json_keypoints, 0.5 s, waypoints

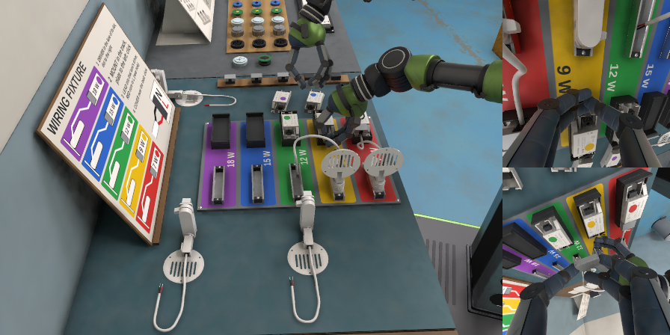R 503 59 150, -24 57 -79, -97 -15 20, 15, tips 0 -18 145, 12 24 146, -12 3 140. L 433 135 46, 28 8 -96, 92 26 30, 0, tips 0 5 143, 12 -1 145, -12 -1 145. Base. Camera 331 999 764, 24 -68 -69, -95 -31 -3
{"right": {"points": [532.8, -9.3, 244.0, 520.3, 61.4, 146.3, 486.6, 56.3, 153.0], "thumb": [0.0, -18.0, 145.0], "index": [11.5, 24.5, 146.3], "middle": [-11.5, 3.1, 140.4]}, "left": {"points": [399.0, 125.0, 160.8, 442.1, 137.7, 49.1, 423.8, 132.5, 43.2], "thumb": [0.0, 5.0, 142.8], "index": [11.5, -0.8, 145.3], "middle": [-11.5, -0.6, 145.1]}, "base": [0.0, 0.0, 0.000]}

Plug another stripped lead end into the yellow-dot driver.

{"right": {"points": [534.3, -13.7, 244.3, 514.7, 55.9, 148.0, 495.3, 53.0, 152.0], "thumb": [0.0, 0.0, 138.0], "index": [11.5, -3.6, 135.3], "middle": [-11.5, 3.3, 140.4]}, "left": {"points": [398.8, 124.3, 161.7, 444.1, 137.7, 50.7, 421.4, 131.2, 43.4], "thumb": [0.0, 16.5, 145.0], "index": [11.5, -12.1, 146.5], "middle": [-11.5, -11.9, 146.2]}, "base": [-0.1, 0.0, 0.000]}
